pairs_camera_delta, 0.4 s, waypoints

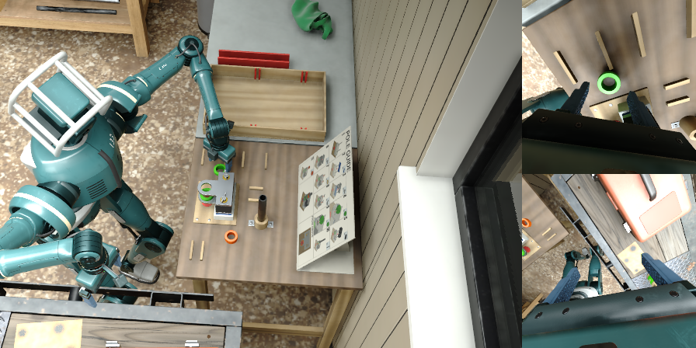R -398 276 1541, -4 54 84, -39 77 -51, 110. L -147 -38 2169, -4 54 84, 78 54 -31, 68. Base. Camera 1871, 4 -54 -84

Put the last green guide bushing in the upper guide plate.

R: position x=+0 y=+0 z=+0 | L: position x=-1 y=+18 z=+31 rotation rx=-0.4 ry=+0.4 rz=+0.3 | base forward=+0 left=+0 turn_left=+0.0
